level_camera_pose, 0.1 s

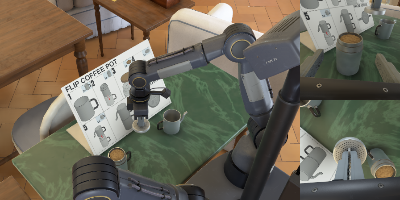R -27 956 836, 1 100 0, 7 0 -100, 3. L -122 1020 665, 14 21 97, 99 0 -14, 94. Camera 1121, 0 71 70, 100 -1 0
R493739459501600500507500400003 L470755416514521597599500486094

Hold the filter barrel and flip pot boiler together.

R485741450500600499542499409000 L470755416514521597599500485094
